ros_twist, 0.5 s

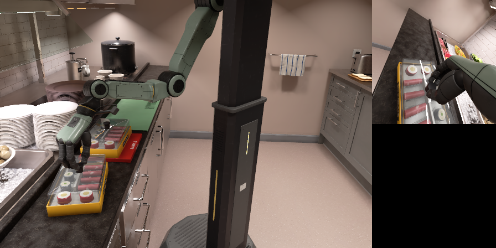R 57 672 1005, -1 1 -100, -26 97 1, 20, tips 20 34 148, 31 73 150, 9 74 150, -14 52 67. Base. Camera -826 1031 1510, 66 -65 -37, -70 -72 2

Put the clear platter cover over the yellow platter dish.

twist: {linear: {x: 0.001, y: 0.001, z: -0.002}, angular: {x: 0.00, y: 0.00, z: 0.00}}
gripper: {position: 0.037}
thumb: {thumb_x: -0.005, thumb_y: -0.076, thumb_z: 0.021}
index: {index_x: 0.003, index_y: 0.050, index_z: 0.011}
middle: {middle_x: 0.003, middle_y: 0.057, middle_z: 0.017}
ring: {ring_x: 0.000, ring_y: -0.004, ring_z: 0.012}
cmd_vel: {linear: {x: 0.000, y: 0.000}, angular: {z: 0.000}}
